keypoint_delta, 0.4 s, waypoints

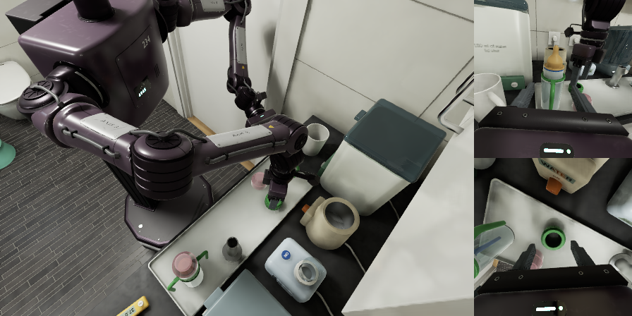R 136 711 345, 0 100 0, -22 0 -97, 71. L 153 665 511, 51 18 -84, -86 0 -51, 74. Base. Camera 775, 2 83 56, 100 -2 0

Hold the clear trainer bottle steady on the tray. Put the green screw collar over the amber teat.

R500502500500500500500500500 L500500500 B500500500
